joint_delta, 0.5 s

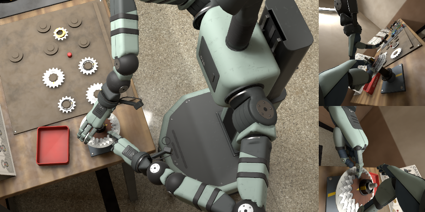R joints 125 8 66 103 51 7 -29, 501 42 980, 8 -10 -99, 83 56 1, 81, tips 12 -31 89, 18 110 90, 4 111 91, -11 110 89. L joints 117 66 44 126 1 0 -93, 463 118 947, 27 -40 -88, -49 73 -48, 0, tips 27 -65 79, 24 -92 102, 4 -34 54, -8 -32 49. Torso joints 697. Base. Camera 509 588 2453, -13 -35 -93, -95 32 1

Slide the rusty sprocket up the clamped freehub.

R493524504504475475468500t501513510i500484512m500488509r500488508 Lt501499500i500501500m500500500r500500501 B500500500
